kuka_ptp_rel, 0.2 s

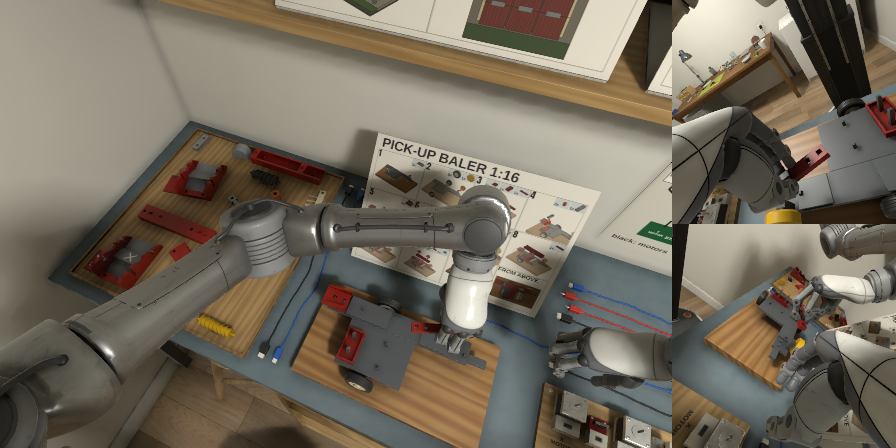R joints 53 55 -45 90 108 -81 -65, 633 -251 148, 0 1 -100, -23 97 1, 40, tips 14 23 134, 25 79 135, 6 79 135, -11 79 131. L joints 65 19 -49 81 100 -101 -78, 570 -35 143, 0 0 -100, 87 50 0, 11, tips 16 -37 134, 25 -65 135, 7 -64 135, -11 -47 60. Torso joints 807. Base. Camera 274 -42 852, 42 35 -84, 61 -79 -2

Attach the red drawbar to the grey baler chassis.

R: PTP_REL {A1 0.01, A2 0.01, A3 0.00, A4 0.07, A5 -0.01, A6 0.01, A7 0.06}
R: GRIP(39.7)
L: PTP_REL {A1 7.56, A2 -6.83, A3 -7.84, A4 -12.99, A5 3.88, A6 0.45, A7 -12.18}
L: GRIP(0.0)
